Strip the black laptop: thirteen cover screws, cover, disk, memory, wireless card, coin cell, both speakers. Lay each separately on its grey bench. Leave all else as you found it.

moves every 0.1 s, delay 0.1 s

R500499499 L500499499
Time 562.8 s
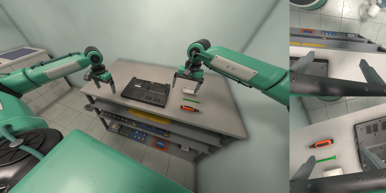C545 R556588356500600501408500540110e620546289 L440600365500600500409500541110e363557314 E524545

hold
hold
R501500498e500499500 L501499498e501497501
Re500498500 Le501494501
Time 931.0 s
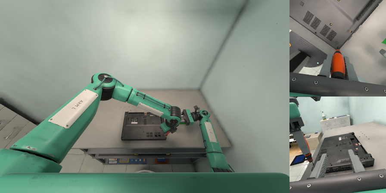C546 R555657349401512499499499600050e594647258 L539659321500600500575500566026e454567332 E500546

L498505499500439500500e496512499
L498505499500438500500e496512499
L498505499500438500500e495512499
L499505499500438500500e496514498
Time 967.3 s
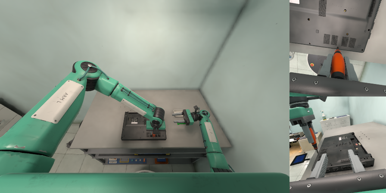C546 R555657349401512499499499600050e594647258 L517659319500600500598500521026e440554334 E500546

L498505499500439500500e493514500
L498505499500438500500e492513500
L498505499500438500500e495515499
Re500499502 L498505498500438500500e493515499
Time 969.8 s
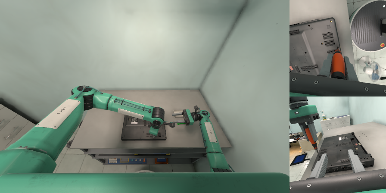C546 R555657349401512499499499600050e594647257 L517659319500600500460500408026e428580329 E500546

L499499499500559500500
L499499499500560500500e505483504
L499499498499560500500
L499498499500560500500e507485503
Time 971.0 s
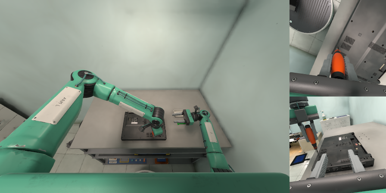C546 R555657349401512499499499600050e594647257 L517659319500600499493501600026e435561333 E500546

L499499499500560500500
L499499499500560500500e507491500
Re500500502 L499499499500561500500
L500499499500560499500e506489501
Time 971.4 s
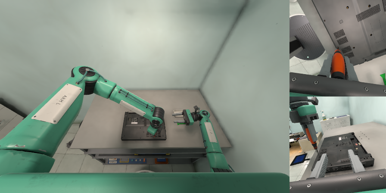C546 R555658349401512499499499600050e594648257 L517660319499600499574501567026e438558333 E500546

L499500498500560500500
L500498499500560500500
L499499499500560500500e504493500
L499499499500560499500
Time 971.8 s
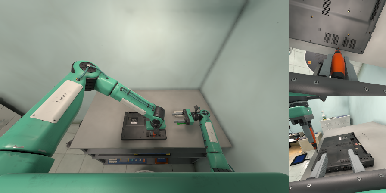C546 R554656349401512499499500600050e594647257 L517658319499600499599501485026e440552334 E500546

L499499499500560499500e504492500
Re500500502 L499499499500560500500
L499499499501561500500
L499501498500557500500e505497499
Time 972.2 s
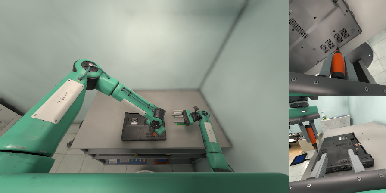C546 R554657349401512499499499600050e594647257 L517659319500600500550500413026e442551334 E500546

Re500499503 L500501499500535500500
L499505499500508500500
L499505499500477499500
L498504499500453499500
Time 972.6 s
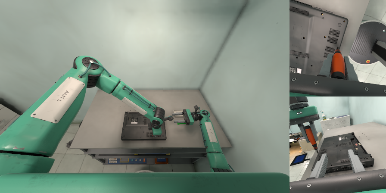C546 R554657349401512499499499600050e594647258 L517660319499600500516500401026e443550334 E500546

L498504500500442500500
L499504500499439500500e495513501
L498504499500438500500e496511501
L498504499500438500500e496511500
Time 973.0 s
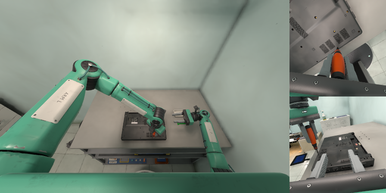C546 R555657349401512499499499600050e594647258 L517660319500600499584500445026e441554334 E500546

L498504499500438500500e495512500
L498504499500438500500e494512500
L498504499500438500500e493513500
L498504499500438500500e494516499
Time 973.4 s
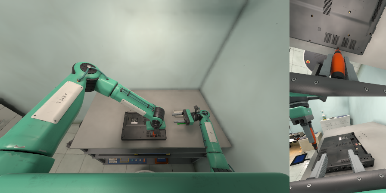C546 R555657349401512499499499600050e594647258 L517660319500600500595500531026e438557334 E500546

Re500500502 L499504498500438500500e494515499
L499504498500438500500e494516499
L499504499500439500500e493517499
L498504499499438499500e492517498
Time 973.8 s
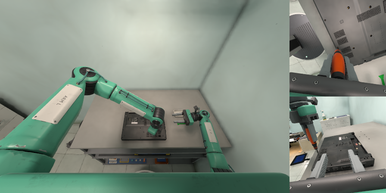C546 R555657349401512499499500600050e594647258 L517659319499600500534500594026e436562334 E500546

L498504499500439499500e493517498
L499504498500438499500e492517498
L499504499500438499500e492516498
L499504499500438499500e493518497
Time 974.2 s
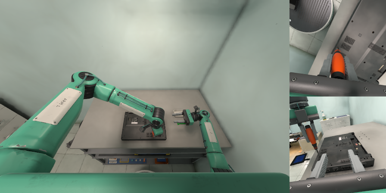C546 R555657349401512499499499600050e594647258 L517659319500600500448500586026e433567333 E500546

L499504499500438500500e493518497
L499504499500438500500e493521496
L499504499500439499500e492520496
L499504499500439499500e492521495
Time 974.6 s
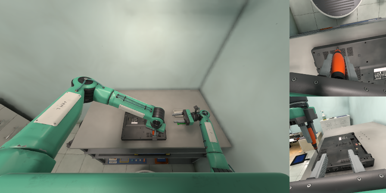C546 R555657349401512499499499600050e594647258 L517659319499600500401499513026e430573332 E500546

L499504499500438499500e493520495
L499504499500438500500e494522494
L499504500500438500500e494522494
L499504500500443499500e494519494
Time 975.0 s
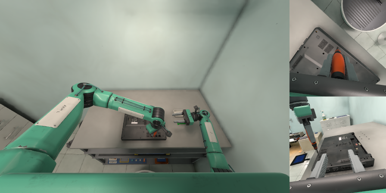C546 R555657349401512499499499600050e594647258 L517659319500600500428500431026e428581330 E500546

L498501499500462499500e495514495
L498498499
hold
L499498499
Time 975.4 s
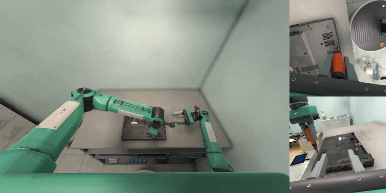C546 R555657349401512499499500600050e594647257 L517659319500600500464500407026e426584328 E500546

hold
hold
L499498499500525500500
L499499499500550500500e505484505
L500499499500558500500
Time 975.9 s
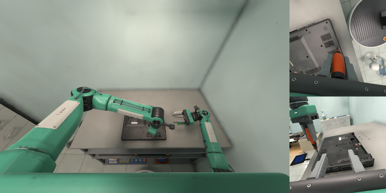C546 R555657349401512499499500600050e595647257 L517659319500600500433500426026e427581329 E500546

L500499499500559500500e506482505
L499499499500560500500
L498499499500560500500e505483504
L498499499500560500500
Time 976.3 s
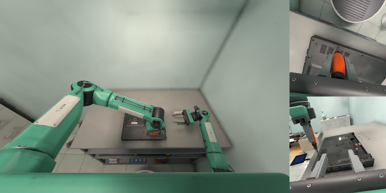C546 R555657349401512499499499600050e594647257 L517659319500600500400500504026e430574331 E500546

L499499499500561500500e505482504
L499499499500560500500
L499499499500560500500
L499499499500560500500e506486502
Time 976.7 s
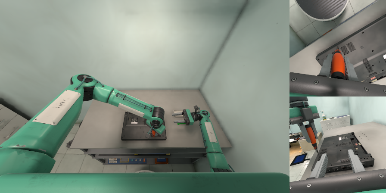C546 R554657349401512499499500600050e594647257 L517659319500600500441500581026e432567333 E500546

L499499499500560500500
L499499499500561500500
L499499499500560500500e507489501
L499499500500559500500
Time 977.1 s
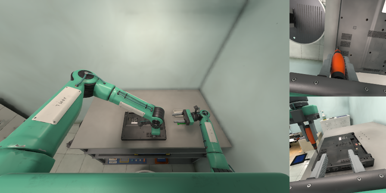C546 R555657349401512499499500600050e594647257 L517659319500600499527501596026e435561333 E500546

L499499500500559500500e505488501
L499499499500561500500
L499499499500560500500e507491500
Re499498502 L500499499500560499500
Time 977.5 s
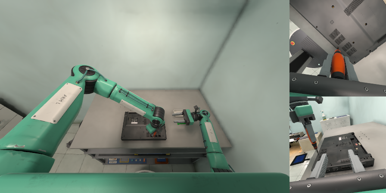C546 R555657349401512499499500600050e594647257 L517659319499600499592501539026e438557333 E500546

L499499499500560499500
L499499498500560500500e506493501
L500498499501560500500
L499499499500560500500e505491500
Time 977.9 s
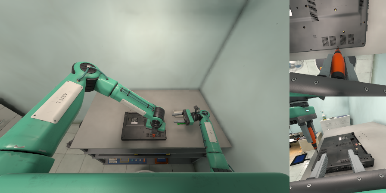C546 R555657349401512499499499600050e594647257 L517659319500600500588500453026e440554333 E500546

Re500501502 L499499499500560500500
L499499499500561499500
L499500498500557500500e503495500
Re500499502 L499502500500534500500
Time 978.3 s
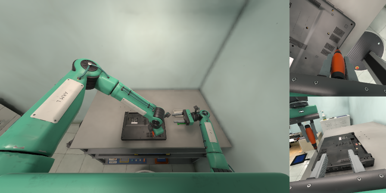C546 R555657349401512499499500600050e594647257 L517659319500600500521500402026e442551333 E500546

L499505499500509500500
L499504499500477500500e500507500
L499504499500453500500e498509501
Re500500502 L499504499500441500500e496511500
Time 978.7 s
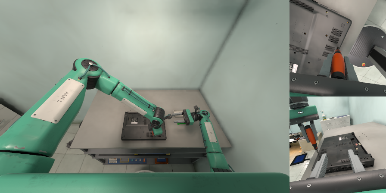C546 R555657349401512499499499600050e594647258 L517660319499600500542500409026e442552334 E500546

L498504499500438499500e493511501
L498504499500438499500e494512500
L499504499500439500500e495514500
L499504499500438500500e494514500
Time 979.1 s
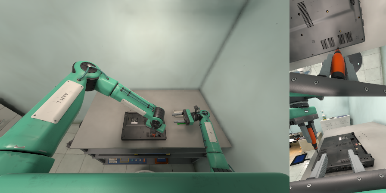C546 R555657349401512499499499600050e594647258 L517659319499600500597501476026e440555334 E500546

L498504499500438499500e492512500
L498504499500438499500e493515499
Re500498502 L499504499500438500500e494515499
L499504499500438500500e495516499
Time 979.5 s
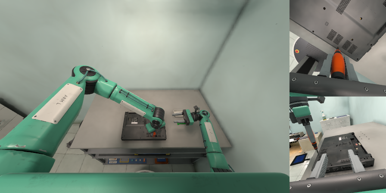C546 R555657349401512499499499600050e594647258 L517660319500600500580500561026e437560334 E500546

L499504499500438499500e492516499
L498504499500438499500e492514499
L499504499500438499500
L499504499500438500500
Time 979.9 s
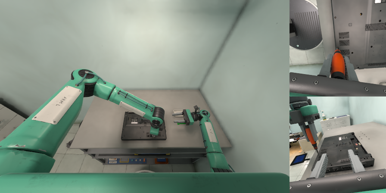C546 R555656349401512499499500600050e595647258 L517659319500600500502500600026e434563333 E500546

L499504499500438499500
L499504499500437499500e493517497
L499504499500438499500e494515497
L499504499500438499500
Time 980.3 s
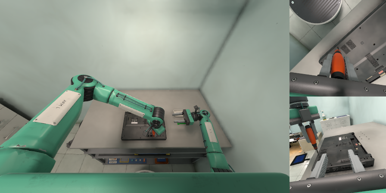C546 R555657349401512499499499600050e595647258 L517659319500600500423500564026e432570332 E500546

L499504499500439499500
L499504499500438499500e493521495
L499504499500438500500e494520495
L499504499500438500500e494522494
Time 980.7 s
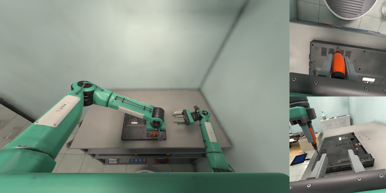C546 R555657349401512499499499600050e595647258 L517659319500600500402500479026e429577331 E500546

L499504499500439499500e493521494
L498504499500438499500e493522493
L498504500500442499500e494520493
L499501499500463500500e496513495
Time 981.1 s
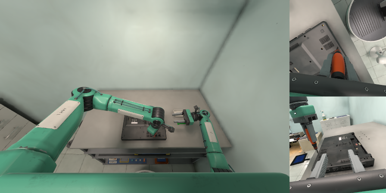C546 R555656349401512499499499600050e594647258 L517659319500600500452500412026e427585328 E500546

L499498499500485500500
L499497499
hold
hold
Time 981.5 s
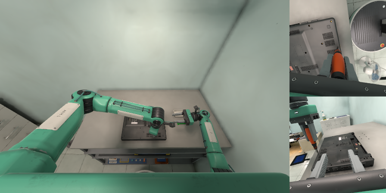C546 R555657349401512499499500600050e594647257 L517659319500600500464500407026e426586327 E500546

hold
L499499499500525500500
L499499499500550500500e504483506
L499499499500559500500
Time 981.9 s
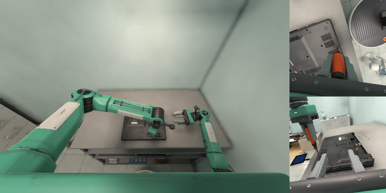C546 R555657349401512499499500600050e594647257 L517659319500600500433500426026e427583329 E500546

L499499499500559500500
L499499499500559500500e505482505
L498499499500560500500
L499499499500560500500e506483504
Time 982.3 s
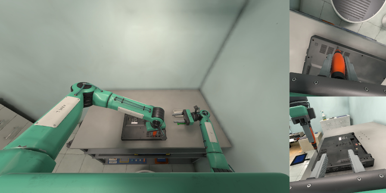C546 R555657349401512499499499600050e594647257 L517659319500600500400500505026e429575331 E500546

L499499499500560500500
L499499499500560500500e508485503
L499499499500560500500
L499499499500560500500e506484503
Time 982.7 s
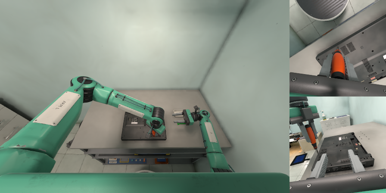C546 R555657349401512499499500600050e594647257 L517659319500600500441500581026e431569332 E500546

L499499500500560500500
L499499500500560500500
L499499499500560500500e507489501
L499499499501560500500
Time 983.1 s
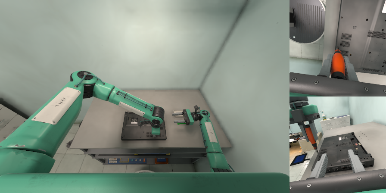C546 R555656349401512499499500600050e594647257 L517658319500600499527501596026e434563333 E500546

L499499499501560500500e507488501
L499499499500560500500
L500498499500561500500e505488501
Re500499502 L499499499500560500500
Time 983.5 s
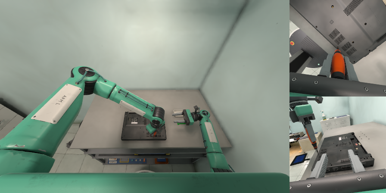C546 R554656349401512499499500600050e594647257 L517658319500600500592500539026e437557334 E500546

L499499499500559500500
L499499499500560500500
L499500498500560500500e505495501
L500499499500560500500
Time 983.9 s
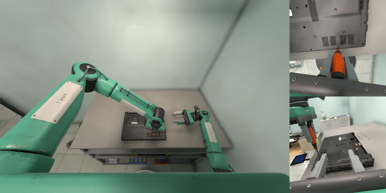C546 R555657349401512499499499600050e594647257 L517659319500600500588500453026e439554334 E500546

L500499499500560500500e504492500
L499499499500561500500
L499499499500556500500e503492500
L499502499500535500500
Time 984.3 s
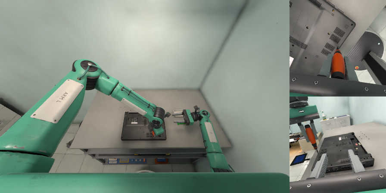C546 R554657349401512499499500600050e594647257 L517659319500600500521500402026e442551333 E500546

L499505499500509500500
L499504499500477499500
L499504499500453499500
L498504499500441499500e495511501
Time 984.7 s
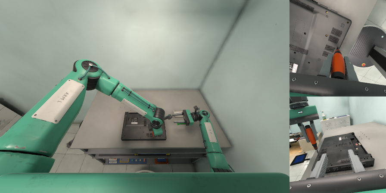C546 R555657349401512499499499600050e594647258 L517660319500600500542500409026e441553334 E500546

L498504499500439500500e497510500
L499504499499439500500e495512500
L499504499500438500500e494514500
L498504499500437499500e492513500
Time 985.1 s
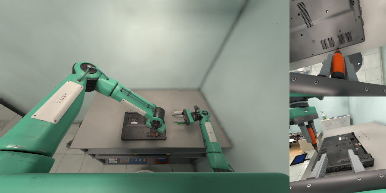C546 R555657349401512499499499600050e594647258 L517659319499600500597501476026e439556334 E500546

L498504499500437499500
L499504499500439500500
L499504499500439500500
L498504499500438499500e492514499
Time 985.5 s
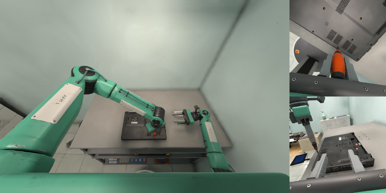C546 R555656349401512499499499600050e595647258 L517658319499600500580501560026e436560334 E500546

L498504499500437499500e494515498
L499504499500438500500e494517498
L499504499500439500500e493517498
L499504499500438499500e492517498
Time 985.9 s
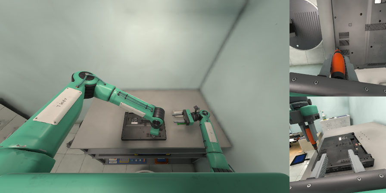C546 R555657349401512499499499600050e595647258 L517659319499600500503500600026e434566333 E500546

L499504499500437499500e490519497
L499504499500439499500e492520496
L499504499500439499500e493519496
L499504499500438499500e492519496
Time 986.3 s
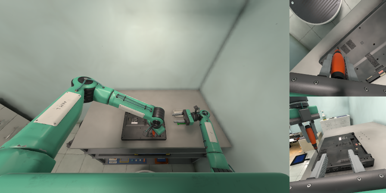C546 R555657349401512499499499600050e595647258 L517659319500600500424500565026e431572332 E500546

L499504499500437499500e492521495
L499504499500438499500e493520495
L499504499500439499500
L499504499500438500500
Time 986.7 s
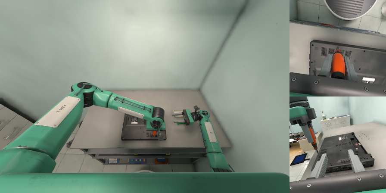C546 R555657349401512499499499600050e595647258 L517659319500600500402500480026e428579330 E500546

L499504499500438500500e494522493
L499504499500438500500e494522492
L498504499500442499500e494521492
L498502499500463499500e496513495
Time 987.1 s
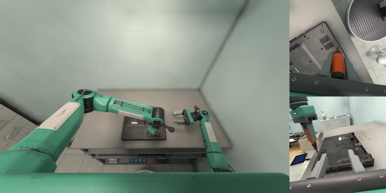C546 R555657349401512499499499600050e594647258 L517659319500600500453500412026e426587327 E500546

L498500499
L499500499500497500500
L499499499
L499496499
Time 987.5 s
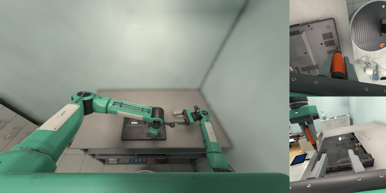C546 R555657349401512499499500600050e594647257 L517659319500600500464500407026e426588327 E500546

L499491499
L499489499
L499490499
L499491500
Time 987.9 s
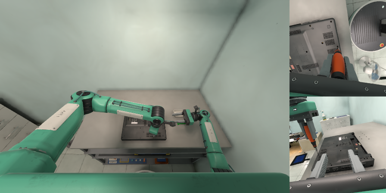C546 R555657349401512499499499600050e594647257 L517655319500600500464500407026e425587327 E500546

L499492500
L499495499
hold
hold
